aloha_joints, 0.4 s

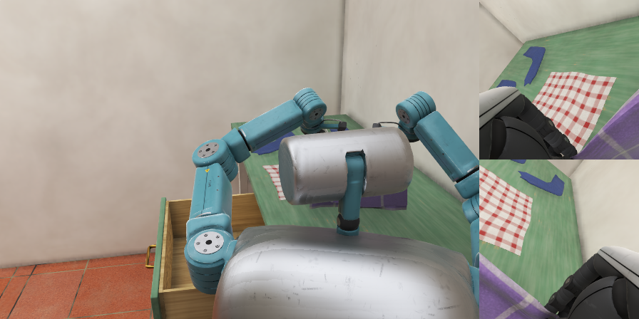R joints 109 13 -45 77 43 -107 41, 692 -109 970, 0 0 -100, 100 0 0, 0, tips 15 35 124, 20 49 125, 4 47 125. L joints 126 23 -75 78 69 -91 52, 688 112 972, 0 0 -100, -100 1 0, 0, tips 15 -36 125, 21 -49 125, 4 -48 125. Torso joints 82. Base. Camera -477 -27 1451, 88 29 -37, 29 -95 -4
[2.201, 0.399, -1.307, 1.366, 1.200, -1.593, 0.903, 0.00, 0.015, -0.036, 0.125, 0.021, -0.049, 0.125, 0.004, -0.048, 0.125, 1.910, 0.222, -0.793, 1.346, 0.745, -1.875, 0.716, 0.00, 0.015, 0.035, 0.124, 0.020, 0.049, 0.125, 0.004, 0.047, 0.125, 0.082, 0.000, 0.000, 0.000]

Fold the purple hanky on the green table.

[2.201, 0.399, -1.307, 1.366, 1.200, -1.593, 0.903, 0.00, 0.016, -0.048, 0.121, 0.020, -0.042, 0.123, 0.004, -0.046, 0.124, 1.910, 0.223, -0.793, 1.347, 0.745, -1.875, 0.716, 0.00, 0.016, 0.044, 0.122, 0.020, 0.044, 0.123, 0.004, 0.045, 0.123, 0.082, 0.000, 0.000, 0.000]
